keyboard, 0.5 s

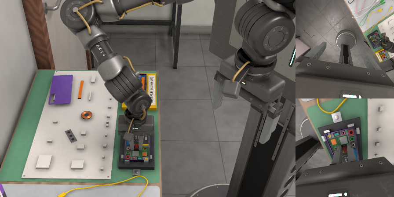R -26 924 797, 0 100 0, -100 0 0, 16. L 189 512 513, 0 100 0, -63 0 77, 110. Base. Camera 957, 1 67 74, 100 -1 0

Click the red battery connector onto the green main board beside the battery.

R> r5 x16
